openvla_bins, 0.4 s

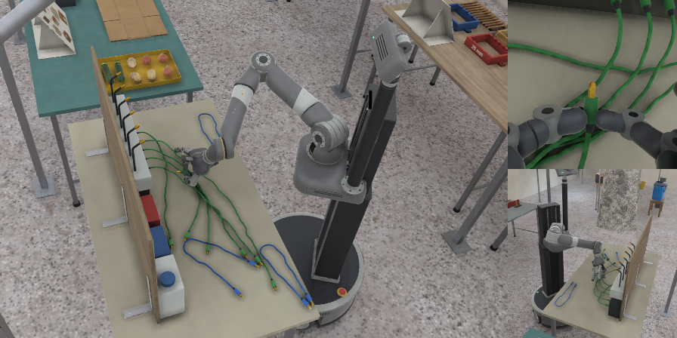R -289 11 2120, -63 32 71, -9 -93 35, 7, tips 0 -17 158, 30 94 177, 0 12 161, -30 103 174. Base. Camera 2454, 9 -68 -73

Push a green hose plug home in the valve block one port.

101 134 117 151 98 103 0 128 128 128 128 128 128 128 128 128 128 128 128 128 128 128
